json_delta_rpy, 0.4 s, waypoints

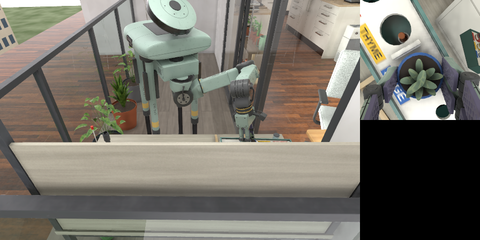R 675 114 148, 25 16 -96, 53 -85 0, 54. Base. Camera 1230 -437 807, -74 31 -59, 40 92 -3

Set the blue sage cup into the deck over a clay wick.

{"arm": {"position": {"x": 0.0, "y": 0.0, "z": -13.9}, "rotation": {"roll": -0.1, "pitch": -0.1, "yaw": 0.0}, "grip": 0.38}}
